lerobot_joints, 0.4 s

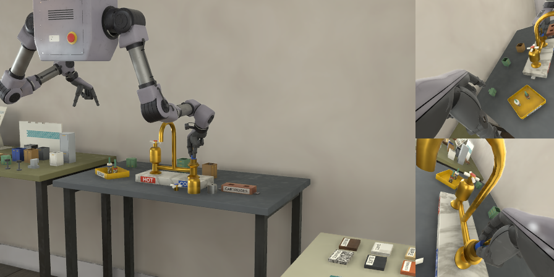R joints -1 16 93 46 -67 -53, 440 -285 144, 2 2 -100, 67 74 3, 12, tips 15 32 124, 21 59 125, 5 60 125, -12 43 56, -28 40 51. L joints -6 36 132 45 -80 -5, 414 304 358, 0 0 -100, -85 53 0, 71, tips 15 12 123, 26 -105 125, 5 -44 74, -11 -40 66, -27 -38 59. Torso joints 712. Base. Camera -1669 -1406 561, 89 44 -14, 44 -90 0
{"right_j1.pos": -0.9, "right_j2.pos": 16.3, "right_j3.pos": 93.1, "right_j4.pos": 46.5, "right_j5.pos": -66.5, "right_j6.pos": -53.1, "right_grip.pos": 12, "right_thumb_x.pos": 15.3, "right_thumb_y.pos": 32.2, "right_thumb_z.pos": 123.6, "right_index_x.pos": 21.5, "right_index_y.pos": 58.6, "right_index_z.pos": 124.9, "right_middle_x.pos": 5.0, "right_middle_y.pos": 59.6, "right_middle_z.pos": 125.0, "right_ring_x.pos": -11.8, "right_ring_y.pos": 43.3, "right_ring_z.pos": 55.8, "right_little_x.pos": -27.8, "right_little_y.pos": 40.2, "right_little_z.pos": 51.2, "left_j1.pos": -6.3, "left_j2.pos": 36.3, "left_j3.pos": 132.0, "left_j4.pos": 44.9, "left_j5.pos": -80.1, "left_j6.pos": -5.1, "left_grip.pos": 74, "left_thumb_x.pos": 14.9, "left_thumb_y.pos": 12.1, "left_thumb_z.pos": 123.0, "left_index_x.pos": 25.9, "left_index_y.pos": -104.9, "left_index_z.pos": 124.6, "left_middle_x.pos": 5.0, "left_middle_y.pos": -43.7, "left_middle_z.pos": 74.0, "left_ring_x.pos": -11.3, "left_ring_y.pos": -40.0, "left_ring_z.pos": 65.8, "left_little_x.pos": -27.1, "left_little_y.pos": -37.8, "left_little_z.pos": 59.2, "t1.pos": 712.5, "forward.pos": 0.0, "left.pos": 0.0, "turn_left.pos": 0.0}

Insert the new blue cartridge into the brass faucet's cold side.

{"right_j1.pos": -0.5, "right_j2.pos": 16.1, "right_j3.pos": 92.8, "right_j4.pos": 46.2, "right_j5.pos": -66.7, "right_j6.pos": -53.0, "right_grip.pos": 0, "right_thumb_x.pos": 15.3, "right_thumb_y.pos": 31.9, "right_thumb_z.pos": 123.7, "right_index_x.pos": 21.5, "right_index_y.pos": 58.5, "right_index_z.pos": 124.9, "right_middle_x.pos": 5.0, "right_middle_y.pos": 59.5, "right_middle_z.pos": 125.1, "right_ring_x.pos": -11.7, "right_ring_y.pos": 42.9, "right_ring_z.pos": 55.8, "right_little_x.pos": -27.6, "right_little_y.pos": 40.3, "right_little_z.pos": 51.2, "left_j1.pos": -6.2, "left_j2.pos": 36.4, "left_j3.pos": 132.0, "left_j4.pos": 44.9, "left_j5.pos": -80.2, "left_j6.pos": -5.1, "left_grip.pos": 74, "left_thumb_x.pos": 15.0, "left_thumb_y.pos": 12.7, "left_thumb_z.pos": 123.4, "left_index_x.pos": 26.1, "left_index_y.pos": -104.9, "left_index_z.pos": 124.9, "left_middle_x.pos": 5.0, "left_middle_y.pos": -43.3, "left_middle_z.pos": 73.9, "left_ring_x.pos": -11.4, "left_ring_y.pos": -40.0, "left_ring_z.pos": 65.9, "left_little_x.pos": -27.4, "left_little_y.pos": -37.7, "left_little_z.pos": 59.3, "t1.pos": 712.5, "forward.pos": 0.0, "left.pos": -0.1, "turn_left.pos": 0.0}
